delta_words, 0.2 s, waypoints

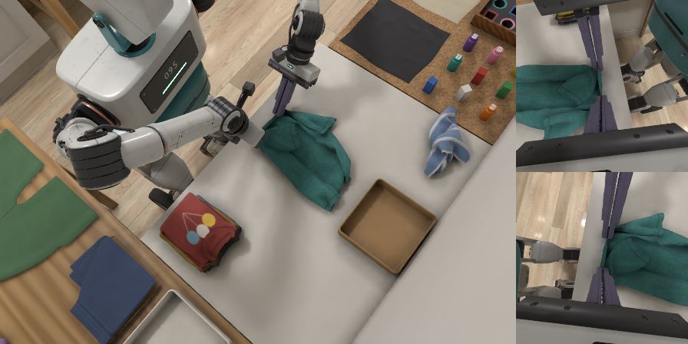R -107 1034 494, 19 95 24, 77 0 -64, 3. L -43 1034 571, -33 85 -41, -77 0 63, 3. Base. Camera 1065, -9 93 35, 100 10 0

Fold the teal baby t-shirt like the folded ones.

R left 4 up 25 away 3 tipaway 0 close 3 L left 3 up 25 away 3 tipaway 0 close 3 B500500500
